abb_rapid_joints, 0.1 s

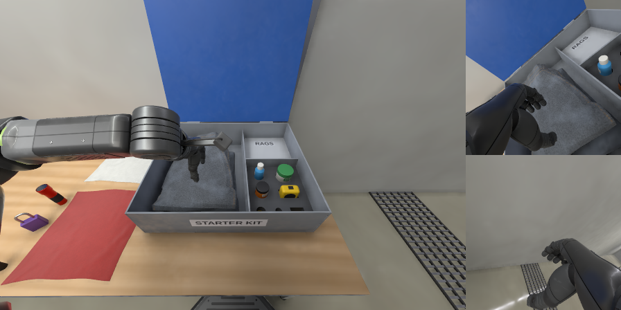R joints 80 93 -39 118 59 -93 55, 399 -528 331, 24 -20 -95, 73 -61 31, 78, tips 15 0 124, 21 93 126, 4 93 125, -13 93 122, -27 92 108. L joints 106 40 -86 128 66 -91 86, 426 99 187, 0 0 -100, -100 3 0, 54, tips 15 -12 125, 21 -81 126, 4 -81 125, -13 -81 121, -28 -84 109. Torso joints 234. Base. Head 0 38. Camera 125 -2 527, 72 0 -69, 0 -100 0
T_ROB_R: MoveAbsJ [79.9,93.3,-38.8,118.2,58.8,-93.3,54.9], vmax, fine, tool0;
T_ROB_R: g_MoveTo 78.3;
T_ROB_R: Set_thumb [14.6,-0.2,124.5];
T_ROB_R: Set_index [21.2,93.3,125.5];
T_ROB_R: Set_middle [4.0,92.9,125.4];
T_ROB_R: Set_ring [-12.7,93.3,122.0];
T_ROB_R: Set_little [-26.9,92.2,108.0];
T_ROB_L: MoveAbsJ [106.2,40.3,-86.2,128.3,66.4,-90.8,85.6], vmax, fine, tool0;
T_ROB_L: g_MoveTo 53.8;
T_ROB_L: Set_thumb [15.0,-12.3,124.6];
T_ROB_L: Set_index [20.8,-80.8,125.5];
T_ROB_L: Set_middle [3.8,-81.5,125.2];
T_ROB_L: Set_ring [-12.7,-81.3,121.3];
T_ROB_L: Set_little [-27.8,-84.1,109.0];
Set_torso [234.4];
Set_base [0.0,0.0,0.0];
Set_head [0.1,38.1];

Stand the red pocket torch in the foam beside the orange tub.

T_ROB_R: MoveAbsJ [80.0,93.1,-38.6,118.1,58.8,-93.6,54.7], vmax, fine, tool0;
T_ROB_R: Set_thumb [14.6,-0.1,124.5];
T_ROB_R: Set_index [21.2,93.5,125.5];
T_ROB_R: Set_middle [4.1,93.1,125.4];
T_ROB_R: Set_ring [-12.7,93.5,122.0];
T_ROB_R: Set_little [-27.5,95.0,106.8];
T_ROB_L: MoveAbsJ [104.5,50.0,-83.8,130.7,67.0,-88.7,78.0], vmax, fine, tool0;
T_ROB_L: g_MoveTo 54.2;
T_ROB_L: Set_thumb [15.1,-11.9,124.6];
T_ROB_L: Set_index [20.8,-81.0,125.6];
T_ROB_L: Set_ring [-12.7,-81.5,121.3];
T_ROB_L: Set_little [-28.0,-84.2,109.0];
Set_torso [233.3];
Set_head [0.2,38.0];
